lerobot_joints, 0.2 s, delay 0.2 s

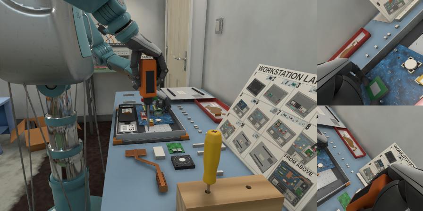R joints 11 85 -39 139 32 -49 55, 336 -295 227, 2 0 -100, 97 26 2, 36, tips 16 19 125, 21 70 125, 4 70 125. L joints 27 6 -66 78 -7 -67 67, 416 -1 17, -2 0 -100, -100 3 2, 20, tips 17 -22 107, 17 -69 108, 6 -45 63. Torso joints 465. Base. Camera 261 -908 348, 16 94 -30, 99 -17 0
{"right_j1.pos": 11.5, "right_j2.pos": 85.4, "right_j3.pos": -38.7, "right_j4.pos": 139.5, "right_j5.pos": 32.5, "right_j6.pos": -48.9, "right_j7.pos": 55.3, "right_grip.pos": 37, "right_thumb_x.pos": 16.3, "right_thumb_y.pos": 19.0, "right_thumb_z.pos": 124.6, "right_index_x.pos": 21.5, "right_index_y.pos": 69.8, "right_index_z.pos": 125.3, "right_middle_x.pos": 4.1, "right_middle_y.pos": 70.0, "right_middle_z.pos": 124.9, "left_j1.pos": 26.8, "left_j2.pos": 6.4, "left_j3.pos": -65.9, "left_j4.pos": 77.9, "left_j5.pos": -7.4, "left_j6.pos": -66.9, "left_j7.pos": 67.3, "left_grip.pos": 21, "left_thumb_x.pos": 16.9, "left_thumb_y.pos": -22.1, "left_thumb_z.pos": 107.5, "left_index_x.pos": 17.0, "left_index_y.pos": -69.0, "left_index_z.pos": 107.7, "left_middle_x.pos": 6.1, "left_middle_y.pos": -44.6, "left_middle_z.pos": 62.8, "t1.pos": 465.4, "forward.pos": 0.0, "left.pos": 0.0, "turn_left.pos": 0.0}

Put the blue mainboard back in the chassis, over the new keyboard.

{"right_j1.pos": 11.6, "right_j2.pos": 85.5, "right_j3.pos": -38.6, "right_j4.pos": 139.6, "right_j5.pos": 32.6, "right_j6.pos": -49.0, "right_j7.pos": 55.2, "right_grip.pos": 22, "right_thumb_x.pos": 18.4, "right_thumb_y.pos": 49.2, "right_thumb_z.pos": 116.4, "right_index_x.pos": 20.3, "right_index_y.pos": 51.1, "right_index_z.pos": 120.0, "right_middle_x.pos": 4.2, "right_middle_y.pos": 60.3, "right_middle_z.pos": 121.2, "left_j1.pos": 26.7, "left_j2.pos": 6.2, "left_j3.pos": -65.9, "left_j4.pos": 76.9, "left_j5.pos": -7.6, "left_j6.pos": -66.1, "left_j7.pos": 67.4, "left_grip.pos": 5, "left_thumb_x.pos": 17.5, "left_thumb_y.pos": -40.9, "left_thumb_z.pos": 99.6, "left_index_x.pos": 20.1, "left_index_y.pos": -52.3, "left_index_z.pos": 99.9, "left_middle_x.pos": 6.1, "left_middle_y.pos": -44.7, "left_middle_z.pos": 62.7, "t1.pos": 465.4, "forward.pos": 0.1, "left.pos": 0.0, "turn_left.pos": 0.0}
